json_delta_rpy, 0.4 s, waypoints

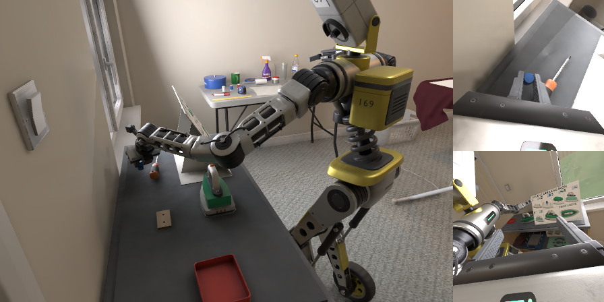R 317 -248 356, 0 100 -7, 98 -2 -17, 110. L 526 579 60, 66 -3 -75, -5 -100 0, 20. Base. Camera -467 956 574, 70 -57 -43, -64 -76 -4

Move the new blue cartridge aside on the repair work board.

{"right": {"position": {"x": -0.6, "y": -0.1, "z": 0.2}}, "left": {"position": {"x": -68.2, "y": 18.2, "z": 40.3}, "rotation": {"roll": -4.6, "pitch": 0.9, "yaw": -2.7}, "grip": 0.00}}
